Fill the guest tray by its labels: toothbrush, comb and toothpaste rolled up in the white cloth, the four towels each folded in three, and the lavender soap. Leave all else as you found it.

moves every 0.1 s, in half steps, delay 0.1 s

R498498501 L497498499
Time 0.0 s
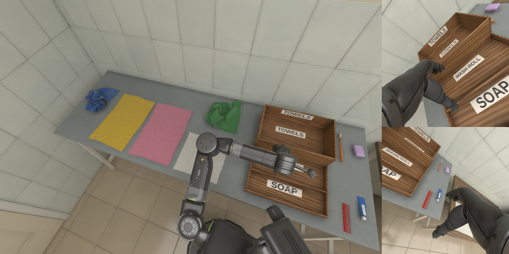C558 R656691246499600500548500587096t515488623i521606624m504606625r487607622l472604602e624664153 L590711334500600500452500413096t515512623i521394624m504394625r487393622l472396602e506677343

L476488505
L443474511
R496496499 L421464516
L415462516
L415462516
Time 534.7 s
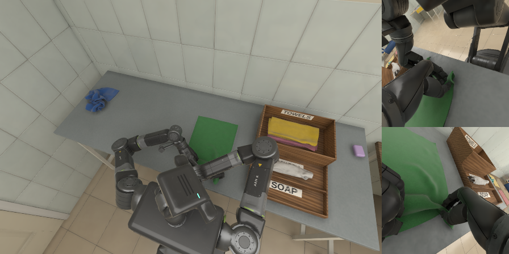C558 R513743333501600500586499552003t515540623i521558625m504559625r488553622l473556609e562666328 L478743346501600498440502580002t518458622i520441625m504443623r487447622l472444609e392713360

R504504492t501509497i499493498m500496499r500502500l500501500 L494502495t498493498i500507498m500500501r500498500l500499500
R506504492500500500500t501498500i500500499m500502499r500508500l500506500 L494502495t498503500i500500499m500495501r500492500l500493500
R505504490t500493501i500502500m500502500 L494502494t497508502i500498500m500495502r500491501
R505504490t500486502i500509500m500508500r500507499l500510500 L494502494t497516502i500492500m500490501r500488500l500490500
R503504491t499489502i500505501m500503501r500504500l500505500 L494500494t498511502i501496500m500495501r500493500l500496500
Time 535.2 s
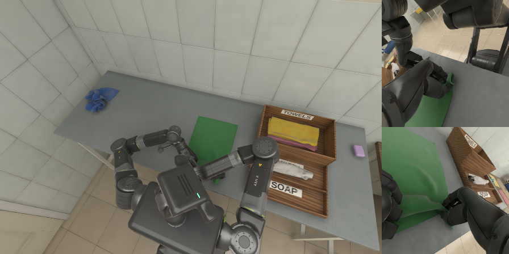C558 R514743332501600501586499552009t516537623i521561625m504562625r488561622l473562610e562666328 L476743345501600498440502580012t515465624i520438625m504438625r488439621l472436609e390712359

R503504491t499484501i500510500m500509500r500508500l500508500 L494500495t499515501i501491500m501490501r500489500l501492500
R503504491t498487501i500505500m500505500r500505500l500503500 L494500495t500509501i501496501m501495501r500497500l501497500
R503504491t498482501i500510499m500510500r500508500l500508500 L494502495t500513500i500491500m501490500r500494500l500493500
R503504491i500506500m500506500r500504500l500504500 L494502494t501508500i500495500m500494500r500499500l500497500
R503504491t499484501i500507500m500508500r500506500l500507500 L494502494t501510500i500492500m500491500r500495500l500494500
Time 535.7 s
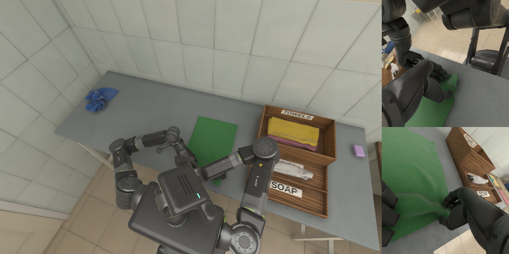C558 R514743330501600501586499552036t515522624i521573625m504573625r488570622l473572610e563667327 L474743344501600499440502580038t514481624i521428625m505427625r487429621l472428609e388712358

R503504491t499486501i500503501m500507500r500505500l500505500 L494500495t502508499i500493500m500493500r500496500
R503504491t499487500i500501500m500504500r500505500l500505500 L494500495t502508499i500493500m500493500r500495500l500495500
R503504491t499489500i500501500r500505500l500505500 L494502494t502507499i499493499m500493500r500495500l500495500
R503504491t500492500i500502500 L494500494t501504500r500497500
R503504489t500493499i500505500m500502500r500504500l500504500 L494500495t501502500m499495500r500500501l500499500
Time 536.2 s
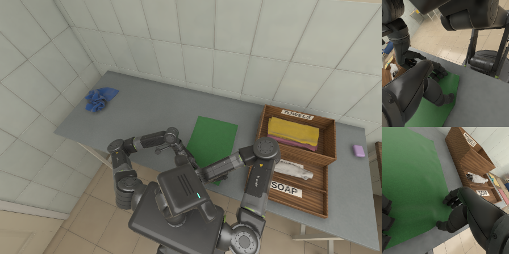C558 R515743329501600501586499552051t515510624i521576625m504578625r488577622l473579610e563667327 L473744343501600498440502580054t515488623i521419625m504419625r487423621l473421609e387712357

R503504489t500495500m500503501 L494500495t500496501i500502501m500500501r500500501
R503504491t499494500i500506500m500505501r500504500l500503500 L494500494t500493501i500504501m500502501r500501500l500502500
R503504491t499496500i499506500m500505501 L494500494t500495501r500499500l500500499
R503504491t499497500m500505500 L494500495t501500500i500501500m500501500r500497500l500497500
R504504492t499499500i500501500m500501500r500499500 Lt501504500i501499500m500499500r500495500l500495500
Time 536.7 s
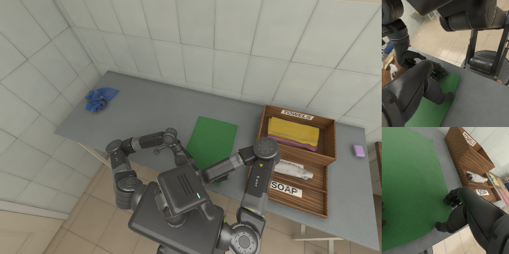C558 R515743327501600501586499552059t516508624i521583625m504580625r488582622l472583610e563667327 L471743343501600498440502580049t514484624i520420625m504420625r487422622l473421609e385711356

Rt499507500i500495500m500498500r500493500l500494500 Li501498500
Rt499514500i500491500m500496500 Lt501504501l500498500
Rt500519499i500489500m500495500 L499500498t501504501
Rt500514499i500492499r500497500l500496499 Li500499500
Rt500508499i500495499m500495499r500495500l500494500 Lt501503500m500498500
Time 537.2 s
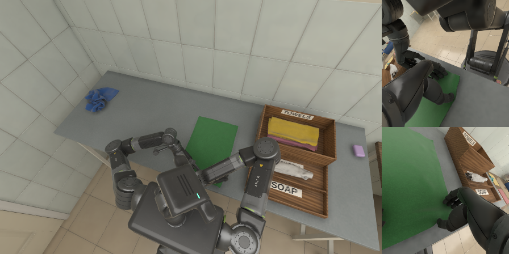C558 R515743327500600501586499552037t516521624i521573625m504575625r488575622l472577610e563667327 L471743342501600498440502580054t514487625i521418625m504419625r487418622l472416609e385711356

Rt499502500i500497500m500496500r500493500l500493500
Rt499500500 Lt502503500
Rt499499501m500498501r500496500l500496500
R504502499r500497500l500497500 L502498499
R504494501t499499501m500498500 L503490501
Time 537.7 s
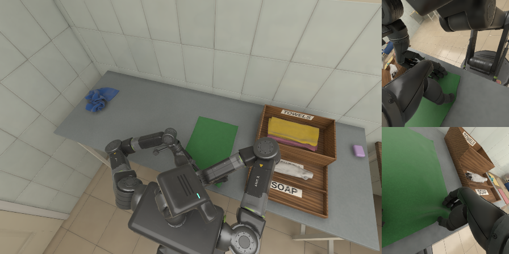C558 R515743327501600501586499552034t516522624i521570625m504571625r488567622l472569610e563667327 L471743342501600498440502580055t515488625i521418625m504418625r487418622l472416609e385711356

R503486501r500498500l500498500e497480499 L501482504
R503480503i500499500m500498500r500498500l500498500e503478497 L501478504t500501500i500501500m500501500
R503476503t500498500i500505500m500505500r500509500l500510500 L501478502t499498500m500501500
R503476503t500492500i500510500m500511500r500516500l501512500 L503478501
R504478505500498500500t500492500i500511500m500512500l501512500 L503478503500496500500
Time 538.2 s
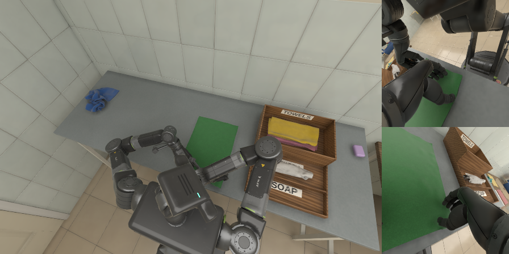C558 R516738328501600500586499552040t515519624i521574625m504574625r488573622l472575610e564663326 L471738344501600498440502580055t515489625i521419625m504418625r487418622l472416609e385710358

R506480506500492500500r500509500l500509499 L503480510500484500500
R509482508501488502500t500497500 L504482511500472500500
R509484510501486502500 L504482511500468500500
R509484510498486501500l500501500 L504482513500468500500
R509482510498486501500 L504482513501468502500
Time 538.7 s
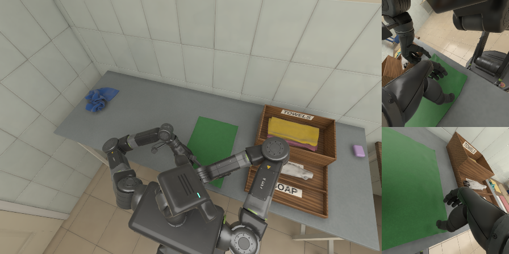C558 R517734331501600500580500560054t515512624i521581625m504582625r488582622l472584609e569659322 L471734347501600498424502564055t515488625i521419625m504418625r487418622l472416609e382707357

R509482510501486502500 L504484513501466502500
R509484510501484502500 L504484513502466499500e479482492
R509484510500484500500m500499500 L504482511502468499500e481480493
R509482510498486501500 L502482512500468500500
R509482510499486503500i500499500 L504484513500468500500t500498500i500501500
